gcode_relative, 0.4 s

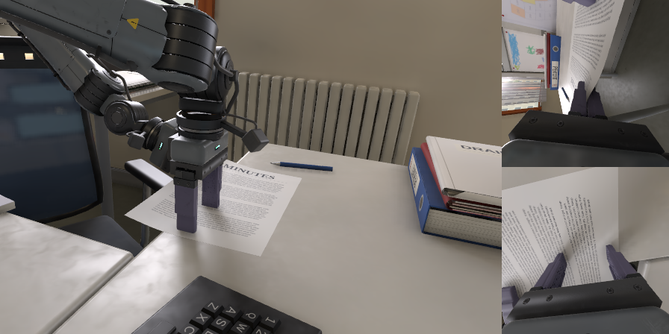R 447 -44 13, 0 0 -100, -11 -99 0, 75. L 412 137 8, 92 -10 -37, -37 4 -93, 6. Base. Camera 608 -538 291, -16 92 -36, 98 20 7

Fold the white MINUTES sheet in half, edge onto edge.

T1 G91 G1 X-12.7 Y-53.0 Z10.2 A-1.0 B0.2 C-0.1 S67.7
T2 G91 G1 X0.0 Y0.0 Z0.0 A0.0 B0.0 C0.0 S0.0
